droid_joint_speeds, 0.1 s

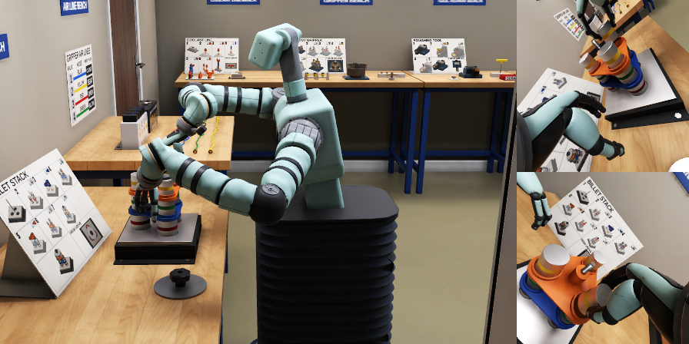R joints 108 22 -69 104 103 -123 140, 449 104 220, 0 -1 -100, 100 6 0, 33, tips 13 16 104, 18 62 105, 3 62 105. L joints 30 74 -2 108 124 -91 -2, 478 334 161, 0 0 -100, -55 84 0, 58, tips 12 -4 105, 18 -74 105, 3 -74 105. Torso joints 176. Base. Camera 225 1801 707, -2 -96 -28, -100 2 0

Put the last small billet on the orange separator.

[0.01, -0.01, 0.00, 0.00, 0.00, 0.00, 0.01, 0.77, 0.000, 0.000, 0.000, 0.000, 0.000, 0.000, 0.000, 0.000, 0.000, -0.01, 0.00, 0.01, 0.00, 0.00, 0.00, -0.01, 0.28, 0.000, 0.000, 0.000, 0.000, 0.000, 0.000, 0.000, 0.000, 0.000, 0.000, 0.000, 0.000, 0.00]
